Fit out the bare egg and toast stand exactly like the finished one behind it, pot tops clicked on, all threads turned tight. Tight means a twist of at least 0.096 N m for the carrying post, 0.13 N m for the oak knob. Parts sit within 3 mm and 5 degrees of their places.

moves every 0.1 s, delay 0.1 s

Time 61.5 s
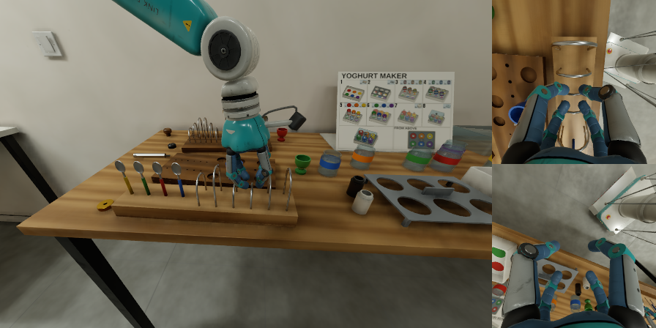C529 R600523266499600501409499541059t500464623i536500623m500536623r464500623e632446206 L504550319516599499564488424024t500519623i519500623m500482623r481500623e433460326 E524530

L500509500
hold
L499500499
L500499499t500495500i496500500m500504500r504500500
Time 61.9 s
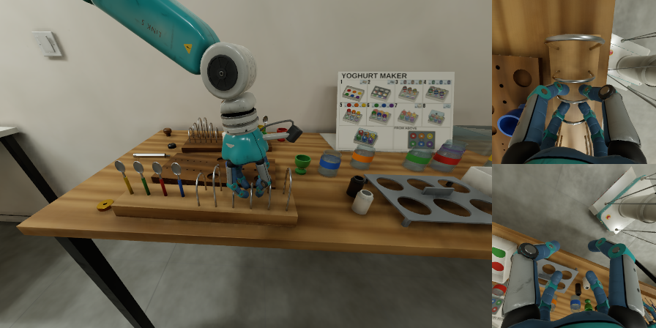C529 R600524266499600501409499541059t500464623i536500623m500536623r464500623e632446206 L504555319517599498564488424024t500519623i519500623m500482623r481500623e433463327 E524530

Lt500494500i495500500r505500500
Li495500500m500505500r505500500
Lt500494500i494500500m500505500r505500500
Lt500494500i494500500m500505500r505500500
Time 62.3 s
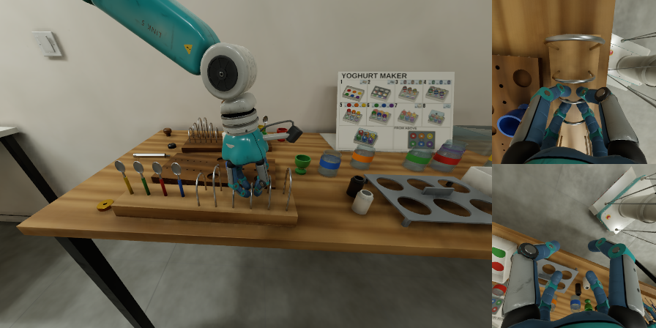C529 R600524266499600501409499541059t500464623i536500623m500536623r464500623e632446206 L504555319517599499564488424014t500513623i514500623m500486623r486500623e433463327 E524530

Lt500494500i494500500m500505500r505500500
Lt500494500i494500500m500505500r506500500
Lt500494500i494500500m500505500r506500500
Li493500499m500505500r506500499
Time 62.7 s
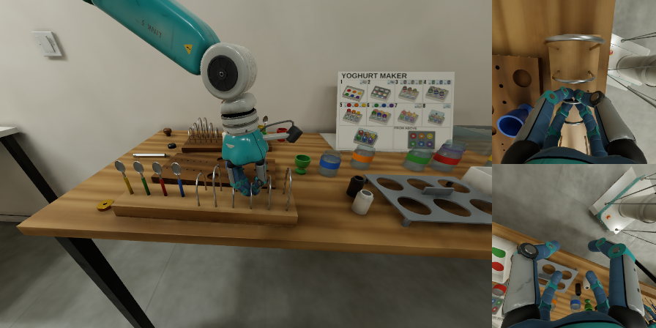C529 R600524266499600501409499541059t500464623i536500623m500536623r464500623e632446206 L504555319517599499564488424002t500507624i509500624m500491624r491500624e434463327 E524530

Lt500496499m500506500r506500499
Lt500494497i492500496m500505497r507500496
Lt500493496i491500495m500507496r509500496
Lt500494497i492500496m500506497r508500496
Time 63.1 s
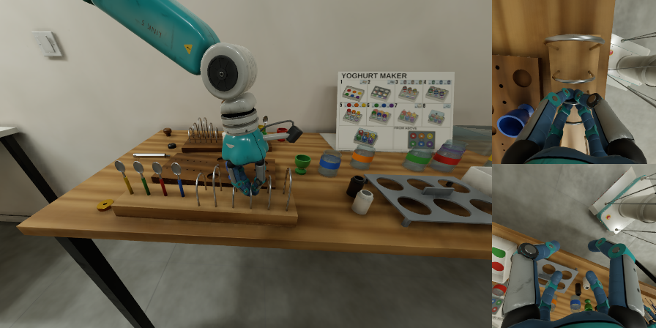C529 R600524266499600501409499541059t500464623i536500623m500536623r464500623e632446206 L504555319517599499564488424000t500506625i508500625m500493624r492500625e434463327 E524530

Lt500493496i490500495m500507496r509500495
Lt500484490i477500485m500521487r522500486
L499496499t500476482i466500472m500531474r533500473
L499492499t500473479i463500466m500534469r536500468
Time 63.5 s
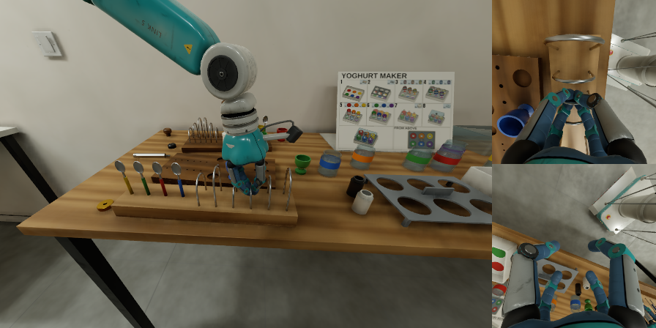C529 R600524266499600501409499541059t500464623i536500623m500536623r464500623e632446206 L504555319517599498564488424000t500505624i507500624m500494623r494500624e433463327 E524530

L500490499t500473479
L500489499t500478485i470500476m500527479r528500478
L500488500501500504500t500485491i478500485m500519487r520500486
L501488500501500509500t500486492i479500487m500517489r519500488
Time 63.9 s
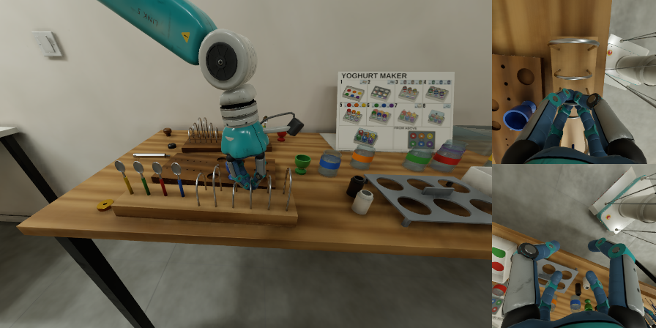C529 R600524266499600501409499541059t500464623i536500623m500536623r464500623e632446206 L504551319516599499564488424000t500504624i506500624m500495623r495500623e433461327 E524530

L502489499501500512500
L501490499501500511500t500485491i479500486m500518488
L500490499500500507500t500487492i480500488m500516490r518500489
L499489500i480500487m500517489r519500488
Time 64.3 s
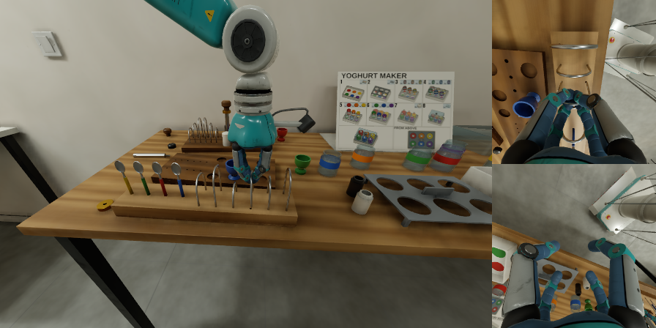C529 R600524266499600501409499541059t500464623i536500623m500536623r464500623e632446206 L504547319501600500565499424000t500504624i507500625m500494623r494500624e440458326 E524530

L499482501t500486491i479500486e498488498
L498476505501501500500i478500486m500518488r520500487e495483497
L495475514t500485490i477500485m500519487r521500486
L492478524500501500500t500483489i475500483m500521485r523500484
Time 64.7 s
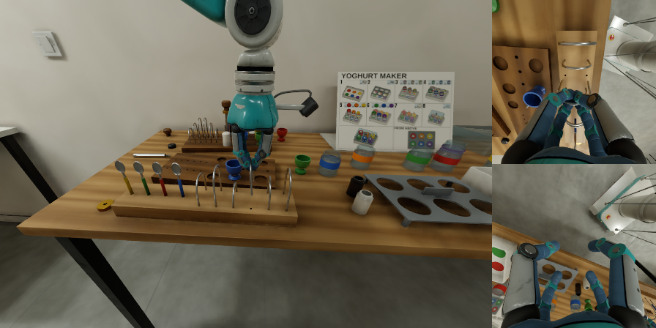C529 R600524266499600501409499541059t500464623i536500623m500536623r464500623e632446206 L503539322500600501564500423000t500504624i507500625m500494623r494500624e438451325 E524530

L489485536499501500500t500482488i474500481m500523484r524500482
L486492544499502500500i473500481m500523483r525500482
L479496545500502500500t500482487i473500480r526500481
L473498543500502500500t500481487i472500479m500524482
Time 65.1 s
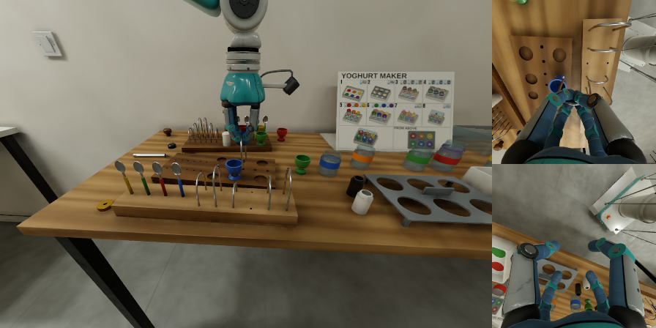C529 R600524266499600501409499541059t500464623i536500623m500536623r464500623e632446206 L498535337500600500563500422000t500504624i506500625m500494623r494500624e433452325 E524530

L466499538m500525482r527500480
L461499532500502500500t500480486i471500478m500525481r527500479
L458501525t500479486i470500477m500526480r528500479
L458506519501501500500m500527479r528500478e474502496
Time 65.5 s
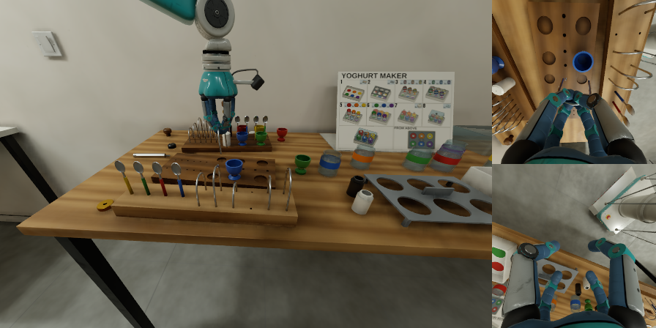C529 R600524266499600501409499541059t500464623i536500623m500536623r464500623e632446206 L481535355500600500560500420000t500504624i506500624m500494623r494500624e420455324 E524530

L465513514501501500500t500478485i469500476r529500477e481504497
L475520510500502500500t500478484i469500475m500528478
L486525506t500477484i468500474m500528477r530500476
L494525503t500477483r530500475
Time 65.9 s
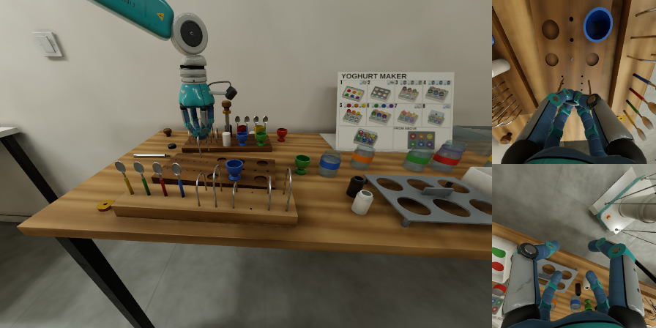C529 R600524266499600501409499541059t500464623i536500623m500536623r464500623e632446206 L470542360500600500559500419000t500504624i506500624m500494623r494500624e414457324 E524530

L499518500i467500473m500529476r531500474
L500510499t500476482i467500472m500530475
L500504499i466500471r532500473
Lm500531474r532500472
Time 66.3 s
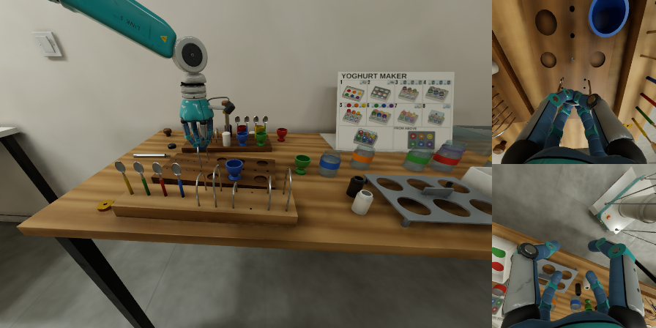C529 R600524266499600501409499541059t500464623i536500623m500536623r464500623e632446206 L469550360500600500559500419000t500504624i506500624m500495623r494500624e415462325 E524530

Lt500475481i465500470m500531473r533500471
Li465500469
Lt500474480i465500468m500532472r534500470
Li464500467m500532471r534500469
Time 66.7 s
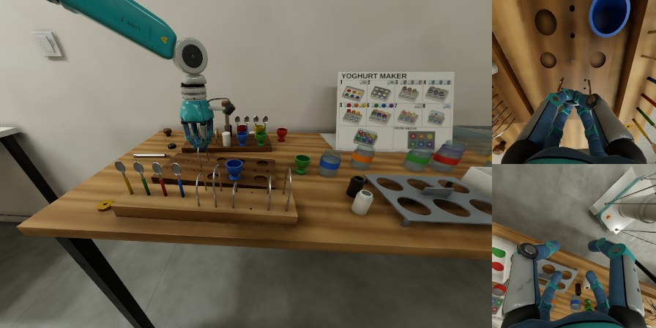C529 R600524266499600501409499541059t500464623i536500623m500536623r464500623e632446206 L469550360500600500559500419000t500504624i506500624m500495623r495500624e415462325 E524530

Lt500474479m500533470
hold
hold
L499499500501500500500
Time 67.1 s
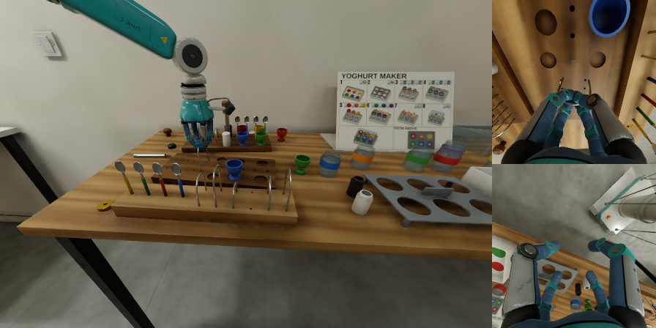C529 R600524266499600501409499541059t500464623i536500623m500536623r464500623e632446206 L469550360500600500559500419000t500503624i506500624m500495623r495500623e415462325 E524530

L498499500502499500500
L497499499502498499500
L497499499503497499500
L497500499504497499500
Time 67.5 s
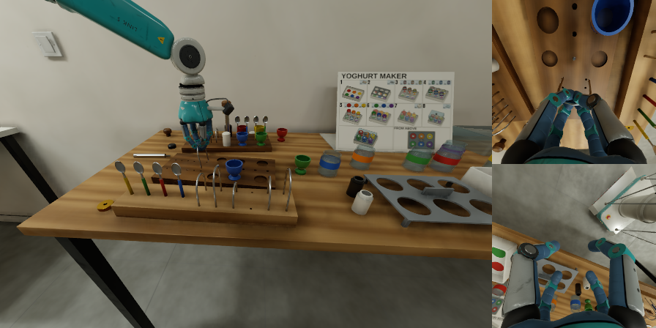C529 R600524266499600501409499541059t500464623i536500623m500536623r464500623e632446206 L468550360501600502561502420000t500503624i506500624m500495623r495500623e414462324 E524530

L497500499504498499500
L497500500503498500500
L498499500502498500500
L499500500
